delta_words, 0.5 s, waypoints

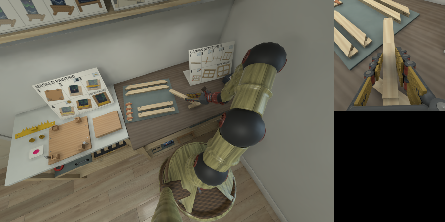R 174 836 566, -69 60 41, 52 1 85, 29. Base. Camera 914, 0 88 47, 100 0 0

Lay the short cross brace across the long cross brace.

R right 151 down 1 near 12 cw 28 close 11 B500500500
